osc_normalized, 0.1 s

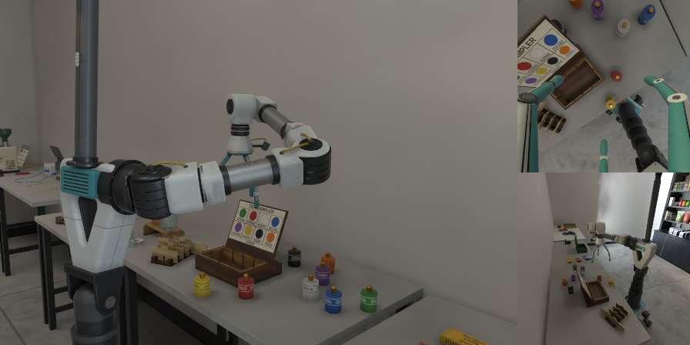R 440 -153 302, 0 1 -100, -98 -19 0, 171, tips 0 -92 200, 79 46 200, -79 46 200. Base. Camera -657 -987 610, 81 56 -16, 57 -82 1

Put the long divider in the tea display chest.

[0.013, 0.041, 0.028, 0.000, 0.000, 0.000, -0.74, 0.000, 0.015, 0.001, -0.013, -0.009, 0.001, 0.013, -0.009, 0.001, 0.000, 0.000, 0.000]
